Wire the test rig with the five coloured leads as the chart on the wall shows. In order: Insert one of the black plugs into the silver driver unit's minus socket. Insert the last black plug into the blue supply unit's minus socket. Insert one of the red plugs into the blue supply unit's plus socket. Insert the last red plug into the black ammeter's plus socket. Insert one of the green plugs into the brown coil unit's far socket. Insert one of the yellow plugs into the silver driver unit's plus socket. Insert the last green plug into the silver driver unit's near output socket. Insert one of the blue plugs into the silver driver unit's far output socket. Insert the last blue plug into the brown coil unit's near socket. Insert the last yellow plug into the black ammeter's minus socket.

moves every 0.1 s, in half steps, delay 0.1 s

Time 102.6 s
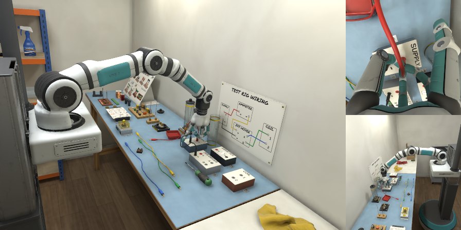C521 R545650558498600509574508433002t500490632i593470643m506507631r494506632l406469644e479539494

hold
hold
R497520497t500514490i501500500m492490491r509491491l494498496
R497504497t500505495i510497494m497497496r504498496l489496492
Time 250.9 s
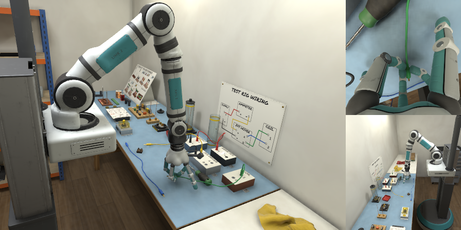C521 R516661476508600504412509452006t500497632i597469642m514517631r494506631l402468641e486501464

hold
R499498498i496501502
R499494498t500509492i497501501m495495496r507493493l502500501
R497476497501498502500t500512489m494493494r509491491l503501501
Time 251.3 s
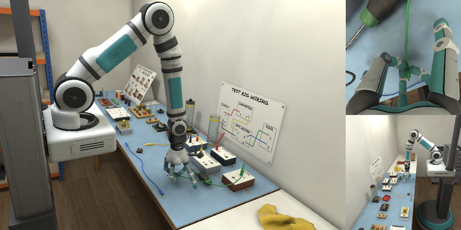C521 R516660476507600504412509452006t500497632i594469643m514517631r494506631l405469642e486500463

R498456494504494502500i498501501m493492494r509490490
R498446491507486502500t500512488i497501501l503501501
R497444490508480504500l504501502
R496444493511476504500
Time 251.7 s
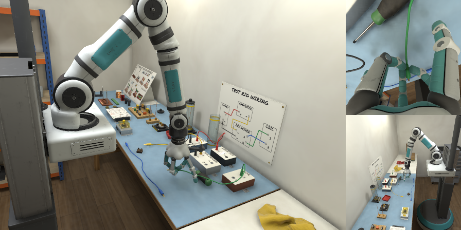C521 R515651475506600508416509446005t500498631i590470644m513516630r494505631l408470644e481494460

R498442494517472504500
R501442494517468504500
R505444496518466503500
R507448499520466502500
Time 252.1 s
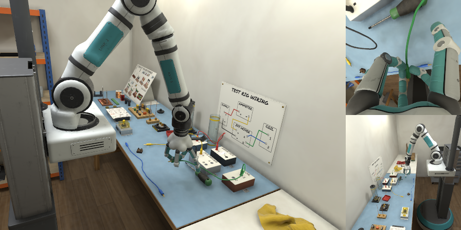C521 R515638475500598520430514430005t500498631i589471645m513516630r494505631l411471645e473486452

R510452502518468500500
R512456508518468500500
R517460514520468499500
R523466518520468496500
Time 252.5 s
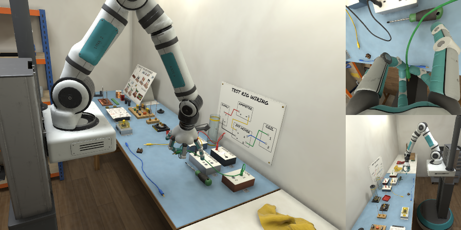C521 R518628477493594533449525418005t500498631i589471645m513516630r494505631l411471645e469483447

R527474519520470496500
R526480522522470495500
R529484525522470495500
R530488527523472494500
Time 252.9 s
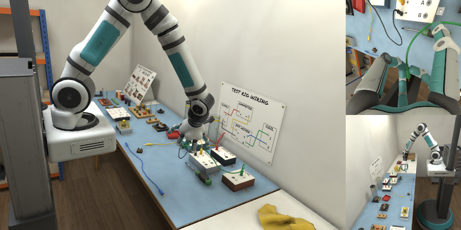C521 R524622482487588545471540413005t500498631i589471645m513516630r494505631l411471645e472485446

R530490527525472492500
R530492527524472491500
R532496528524474491500
R530500530525476489500
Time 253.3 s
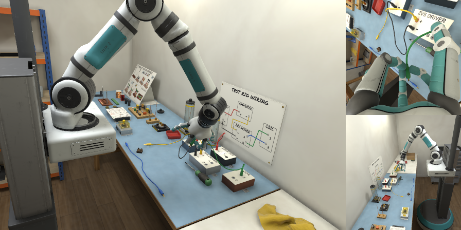C521 R531620489480580556492556418005t500498631i589471645m513516630r494505631l411471645e479490446

R530502530525476489500
R531506531527476488500
R533510533527476485500
R533514533527478485500
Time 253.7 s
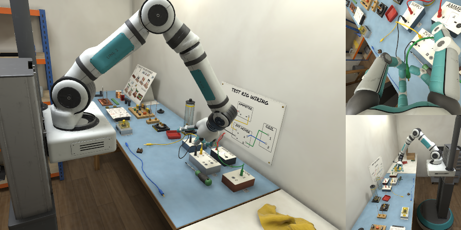C521 R538622497475570567512571431005t500498631i589471645m513516630r494505631l411471645e488498447

R531522534527480485500
R531532534527480485500
R530544532526480484500
R526556528526484484500
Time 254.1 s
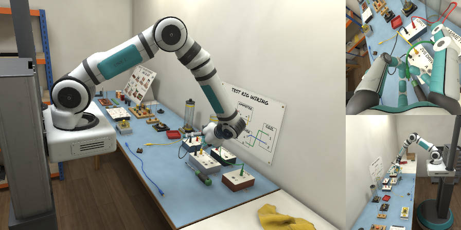C521 R545627505470559575531581450005t500498631i589471645m513516630r494505631l411471645e498510449

R515568518519490489500
R508568509510494494500
R503552503
R500530500
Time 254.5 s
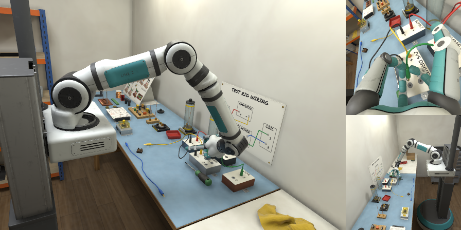C521 R549642509468551579541583462005t500498631i589471645m513516630r494505631l411471645e506527450

R497512500
hold
R499498498
hold
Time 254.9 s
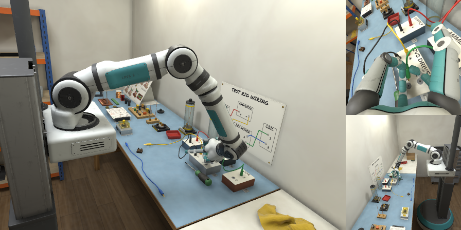C521 R549645509468552580540583462005t500498631i589471645m513516630r494505631l411471645e508531450

hold
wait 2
R498506488500502503500
R498512478498504507500
R497514484
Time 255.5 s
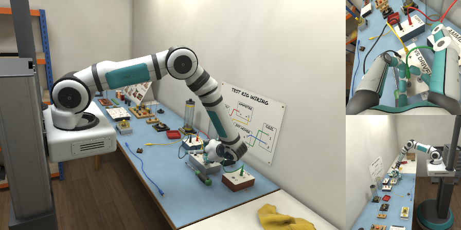C521 R549646507468551580539584461005t500498631i589471645m513516630r494505631l411471645e508531450

R495514494
R494512499
R496506498499500498500
R498500494494496492500
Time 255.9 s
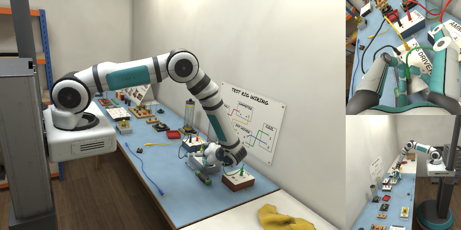C521 R548649506468552580537584461005t500498631i589471645m513516630r494505631l411471645e509534449

R498496491487492487500
R498494488484490484500
R497496490483490483500
R495498488479490481500
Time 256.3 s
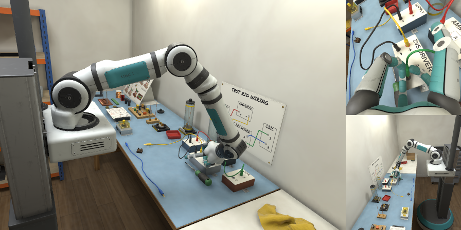C521 R548649504469562572548576455005t500498631i589471645m514515630r493505631l411471645e507529450

R495498488478492480500
R497498490476494481500
R496500493476494484500
R498500494487496490500t500511490i499500501m493496495r509491492
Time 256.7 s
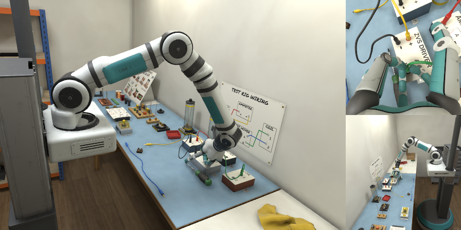C521 R548649502476577559560560447005t500498631i589471645m515515630r494505631l411471645e503520453

Rt500512489m492495494r509491491
Rr510490490
hold
hold
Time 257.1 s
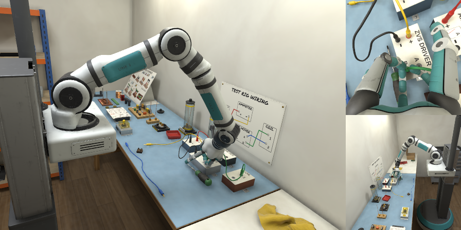C521 R548649501477580555563556445005t500498631i588471646m515514630r494505631l411471645e501518454

R496500495498500491500t500515486i501500499m490493492r511488488l499500499
R495502491494500484500t500520478i502500499m487488487r514484481
R495502491494498487500t500521476i501500499m486488486r515483480
R498502494t500519479m487490488r514484482l501500500
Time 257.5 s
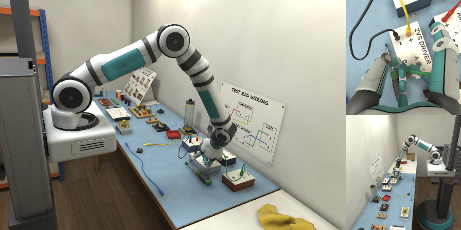C521 R547650500483583553567549444004t500498631i589471645m515513630r493506631l411471645e500515454

R499502498499500498500t500520477m486489487r515483480l501500500
R499504498
R499506498
R499508498m486490488
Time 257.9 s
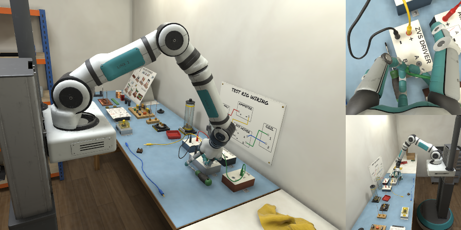C521 R547650500484584552568548444003t500499631i589471645m514512629r493506631l412471645e499514455

R500506500
R500506500
hold
hold
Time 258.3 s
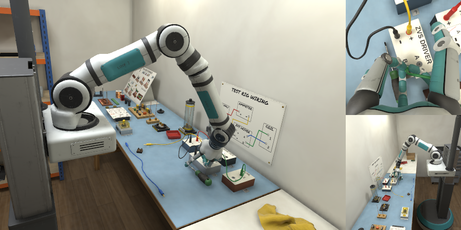C521 R547651500484584552568548444003t500499631i589471645m514512629r493505631l412471645e500515455

hold
R499504498t500518480i500500501m487492491r514484483
R499506498t500517483m489494493r513486486
R499504498t500515485m489495494r512487487
R499500498497500500500t500515486m490496495r512488488
R499498498487500497500t500514486
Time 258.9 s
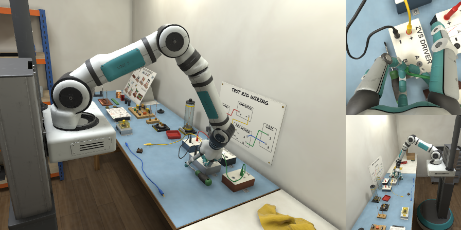C521 R547651500484584552568547444003t500498631i590471645m514511629r493505631l412471645e500515455

R499498498476500494500t500514487i500500499m490497495r511489489
R498500501471498490500
R498500501470498489500t500512489m491498496r510490491
R499502498470500489500t500509492i499500500m493500498r509492493l500500501
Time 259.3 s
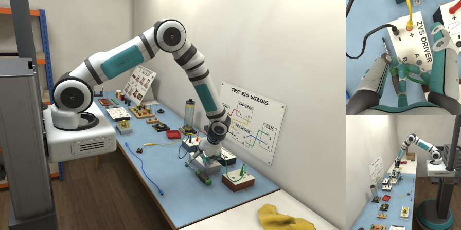C521 R547652500489593536571533437003t500499632i589471645m514512629r493505632l412471645e497512459

R499502498468500490500t500510491
R499502498470498492500i500500501m493499497
R500502500472498492500t500511489m493498496r510490491
R500502500482500494500t500513488m492497496r511489490
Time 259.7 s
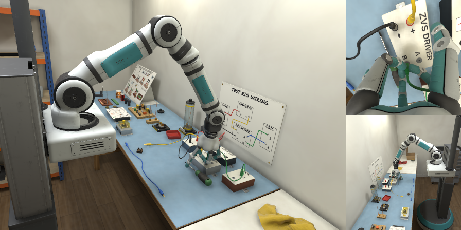C521 R548652499496599514573513433003t500498632i589471645m515512629r493505632l411471646e493509466

R499500498t500513487m492497495r511489489
Ri500500499
hold
Ri501500499m493496496l499500499
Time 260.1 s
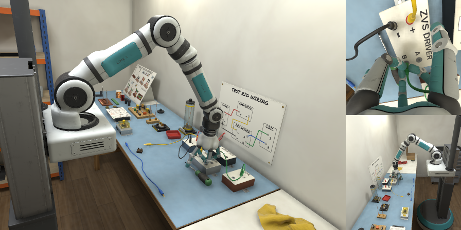C521 R548652499498600508573508432003t500499632i589471645m514511629r493505632l411471646e492509468

Rt500506492i507498496m494497498r508494493l493498496
Rt500493498i513496492m496500501r502502498l484495490
Rt500484501i517494489m496503504r497508501l482494489
Ri515495490r497509501
Rt500490502i510497493m497503503r497510502l489497492
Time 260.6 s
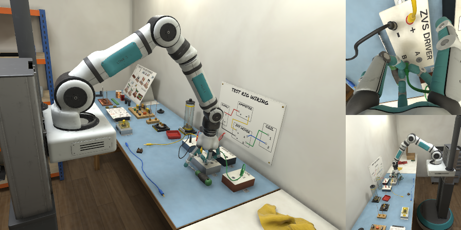C521 R548652499497600508573508432008t500492631i599468639m514512630r491506631l399467638e492509468

Ri506498495m496502501r499508501l493498494
Ri505499496m496502501r500507501
R499498496i504499497m495502500
R506486492m495503500r501502500
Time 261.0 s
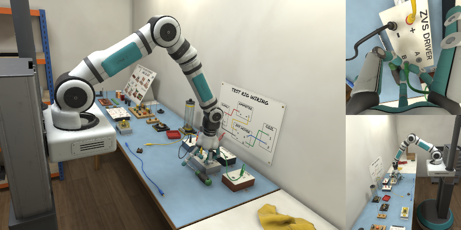C521 R548652499498600508573508432021t500482633i610464631m513513633r488516633l388464630e492509468

R513474487t500502500m496502500r500498500
R511478488t500505500m499499499r502495500
Rt500505500r502495500
Rt500505500r503495500
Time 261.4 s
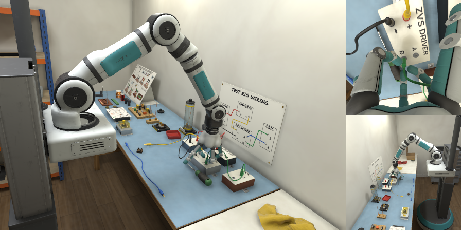C521 R550649497497600509573508432020t500484633i613464629m509516634r489516633l387464630e491508467

Rt500505499r503495499
Rt500505500r503495500
Rt500505500r503495500
Rt500505500r503496500
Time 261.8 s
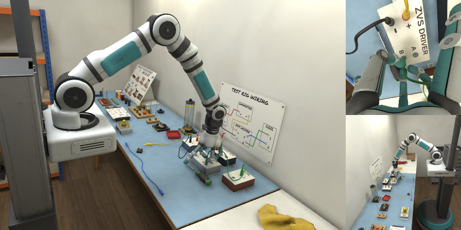C521 R550649497497600508573508432011t500490632i613464629m510514633r492511633l387464630e491508467

Rt500502498m498497498r502497497
Rt500507494i497501503m495493495r505493493l502500502
Rt500511489i494502505m492489492r508489489l505501505
R500498500t500513489i494502505m493490492r508488488l507502506
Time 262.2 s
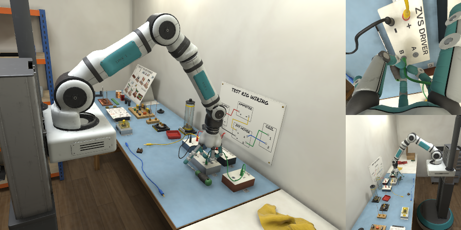C521 R550649497497600508573508432006t500493632i612464630m509512631r493510634l388464630e491508467

Ri494502505l507503506
Rt500510492i494502505m496494495r507490491l507502506
R499500498i494502505
R499502498i494502504l503501502
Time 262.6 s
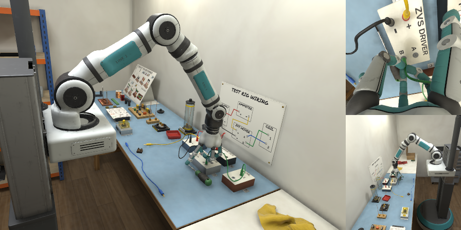C521 R550649498497600508573508432004t500494632i605466636m507510631r493510634l397467638e491508467

R499506498t500510491i494502504
R499512498t500511490m495493494r508489489l502501501
R499522498t500513489i495502503m494492493r509488488l502501501
R499528496t500513489m494491493r510487488l503501502
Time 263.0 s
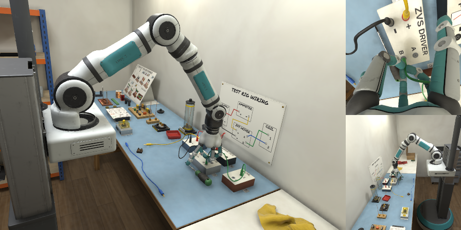C521 R550649498498600508573507432004t500494632i598468641m507510630r493510633l401468640e492508467

R501530494i496501502l504501502
R503532497i496501502l504501502
R503528500
R500530500i497501501l503501501
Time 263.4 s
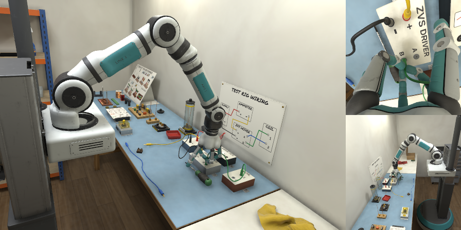C521 R550651498498600508573507432005t500493630i594470643m507510630r491509633l405469643e492510468

R499532498i497501501l503501502
hold
R502532496i498500501l503501501
Rl501500500
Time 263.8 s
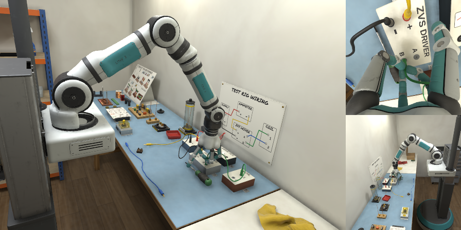C521 R550651498498600508573507432005t500494629i590471645m508511629r491509633l408470644e492510468

R502532496501500502500
Rt500513492l501500500
hold
R503528497r511488488
R503514497t500507496i506498497m496494497r508492491l494498497
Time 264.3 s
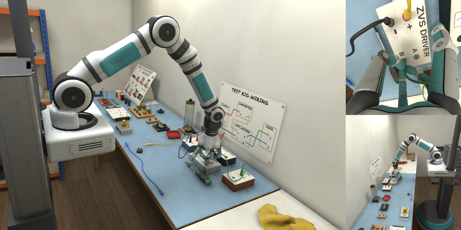C521 R550651498499600509573507432005t500493629i589471645m507511629r491509633l411471645e492510468

R502500496t500497501i515496491m500499501r503500496l487496492
R502498496t500489503i518494489m503503503r499505499l482494489
R500496497t500493503i516495489m501501503r501502500
R499484498t500491503i512496490m503504503r498505501l489497492
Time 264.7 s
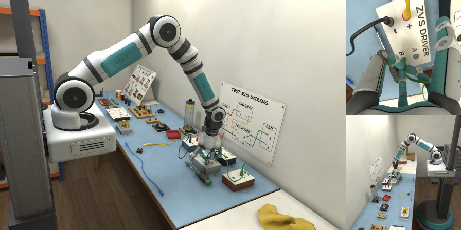C521 R550651498498600508573507432006t500490630i601467639m508510630r492509631l401467639e492509467

R496470498t500496502l492498493
R493454498t500494500i504499496m503505500r496505500
R489442499t500493500i502499498m504507500r495506500
R480426498497498500500t500491499m506508500r494508500
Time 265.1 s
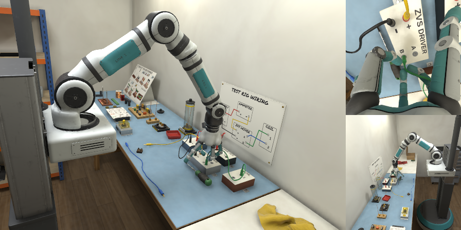C521 R550645498498600509573508432019t500482633i609465633m510514633r490514632l389464630e489505466

R468414493493498498500t500490500m507510500r493509500
R457414483489496496500t500491500i504499496m506508500r494508500
R450426474487496497500
R457448473m502502500
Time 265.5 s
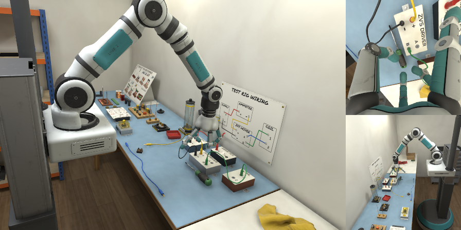C521 R543627496500600504574503433042t500471633i609464633m517524632r483523632l387464629e478493463

R469470479497498500500i502499498
R484488487
hold
Ri504499496
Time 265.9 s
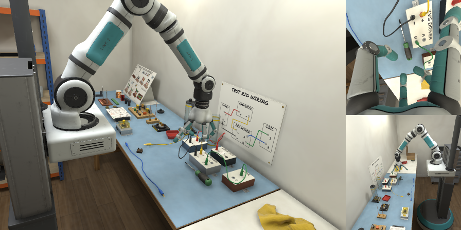C521 R536620492501600501575500434048t500468633i608464633m519526632r481526632l387464629e469486460

hold
hold
Ri502499498
hold
hold
Ri504499496
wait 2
R478502480i504499496
R455506462501498502500t500504499i503499497m498497499r502497499l502500502
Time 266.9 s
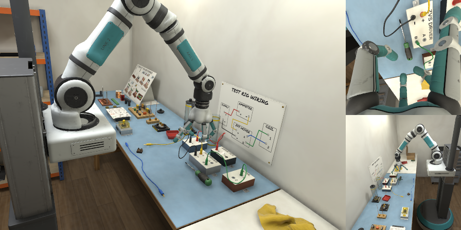C521 R536620492500600500575500434048t500468633i609465633m519526632r481526632l387464629e470486460

R435508447501496502500t500501500i504499496m499499500r501499500l500500501
R423510439503496503500t500502499m498498499r502498499
R418514436501494504500t500506497i502500499m496495497r504495497l504501504
R419520435502492506500t500512493i498500501m493491494r507491494l506502505
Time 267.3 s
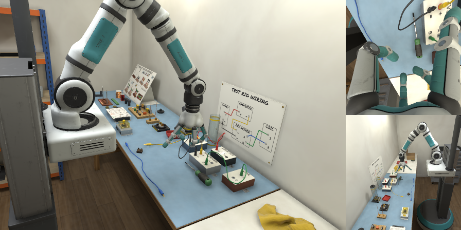C521 R523622482499600502577502436044t500470632i609465633m518524632r482524632l387463629e463481455

R425534438502492506500t500499501i504499496m501501501r499501501l499500499
R431548443502492506500
R439564452504492505500
R447576458503492503500
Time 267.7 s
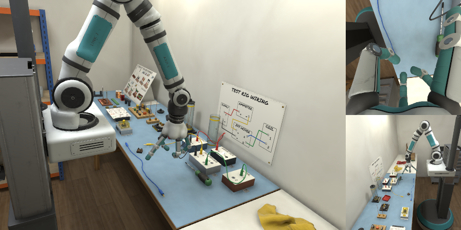C521 R506630468495600503581506441037t500473631i610464631m516522631r484522631l390464631e460479451

R455586462500494503500i501499499l499499499
R463586468500496503500
R472566476501498502500
R482542484
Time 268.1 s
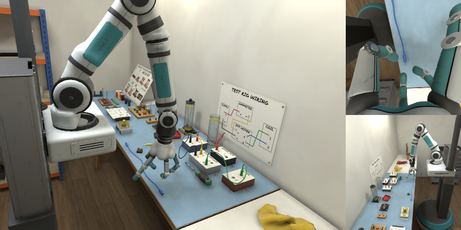C521 R496648460492600504583509445044t500470632i613463629m518524632r482524632l387463629e475487451

R489520491
hold
hold
hold
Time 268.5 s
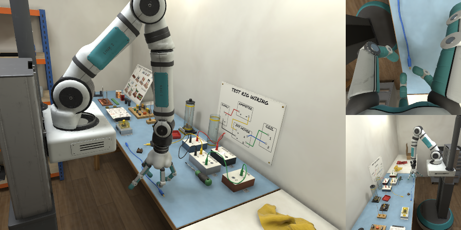C521 R494654458492600505583509445044t500470632i613463629m518524632r482524632l387463629e480492451

hold
hold
R498500501
hold
R500498500
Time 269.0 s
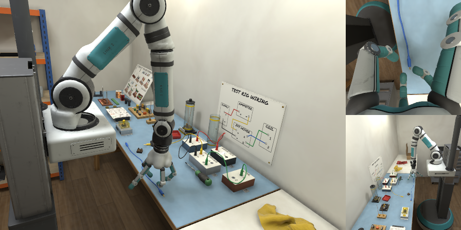C521 R494654459492600505583509445044t500470632i613463629m518524632r482524632l387463629e480492451

hold
hold
R499514498
R500528497500502500500
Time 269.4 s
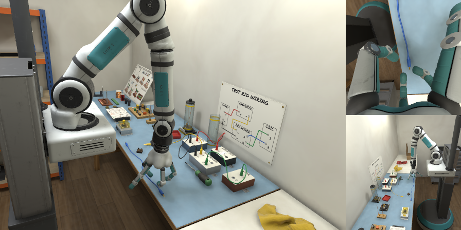C521 R494654459492600505583509445044t500470632i613463629m518524632r482524632l387463629e480492451

R502538499500504500500
R502542499502506499500
R499538498
R497530497
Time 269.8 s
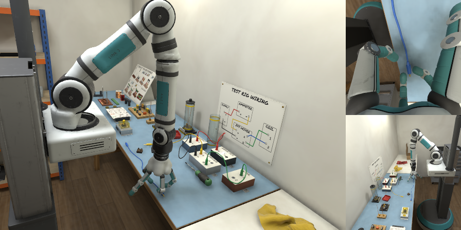C521 R494663459492600505581509442044t500470632i613463629m518524632r482524632l387463629e488499453

R499520498499500498500
R502514499
R499508498
Rt500502500m500500501r501500501
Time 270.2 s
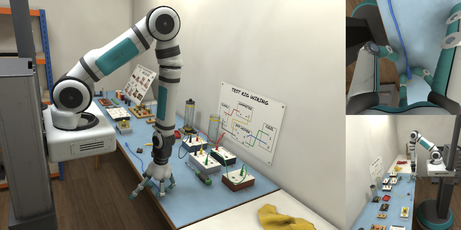C521 R494667458493600504581508442042t500470632i613463629m517523631r482523631l387463629e492503454

Rt500506500m498498502r502498502
hold
Rt500505500r502498502
Rt500504500m497498501r503498501
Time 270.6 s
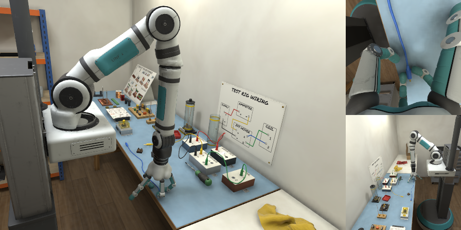C521 R495667458494600504581507442036t500475632i613463629m516521631r483521631l387463629e492503454

Rt500504500m497498501r503498501
Rt500504500m498498501r503498501
Rt500504500m498498501r502498501
Rt500504500m498498501r502498501
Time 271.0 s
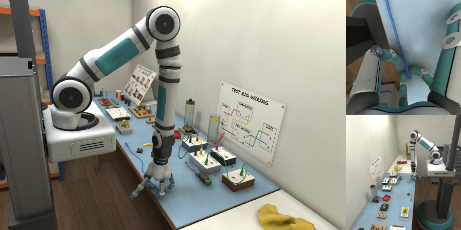C521 R495667458494600504581508442028t500480632i613463629m514519631r486519631l387463629e492503454

Rt500504500m501502501r502498501
Rt500504501m501502502r502498502
Rt500504501r502498502
Rt500505500r502498502
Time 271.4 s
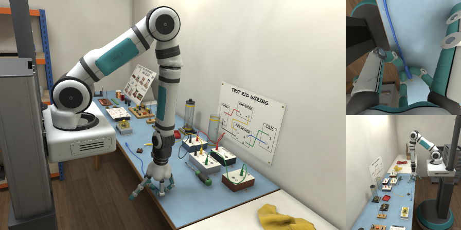C521 R494668458493600504581508442022t500485633i613463629m514518631r488516631l387463629e492503454

Rt500505500r502497502
Rt500506499r502497501
Rt500505500r502497501
Rt500505500r503497501
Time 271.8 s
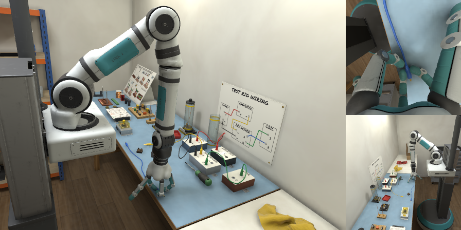C521 R494667458493600504581508442016t500491633i613463629m514518631r489513632l387463629e492503454

Rt500504500
Rr503498501
Rr503497501
Rr503497501
